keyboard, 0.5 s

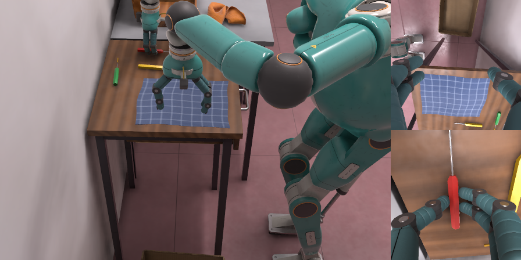R -128 911 1384, 0 100 0, -11 0 -99, 11, tips 0 -17 146, 12 12 147, -12 12 147. L -17 754 905, 0 100 0, -100 0 0, 89, tips 0 54 145, 12 -53 147, -12 -53 147. Base. Camera 1693, 1 68 73, 100 -2 0

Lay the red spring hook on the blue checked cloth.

R> d44 r35 s87 i1 q29 x11 thumb 0 3 -1 index 0 -3 -1 middle 0 -2 -1
